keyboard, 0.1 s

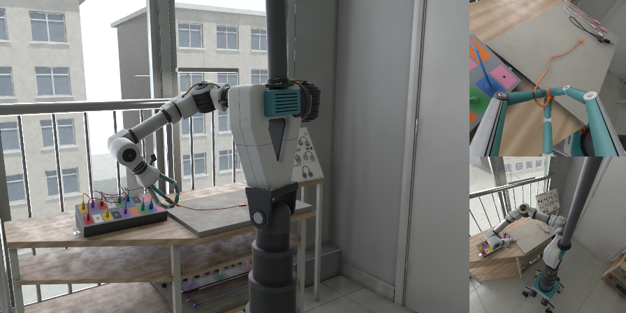R -236 436 1414, 43 76 50, 70 7 -71, 6, tips 0 -9 198, 10 4 199, -8 4 199. Base. Camera 533, 0 18 98, 100 1 0

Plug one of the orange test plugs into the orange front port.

> a8 r9 s1 k2 j4 x6 thumb 0 1 0 index -1 -1 -1 middle 1 -1 -1
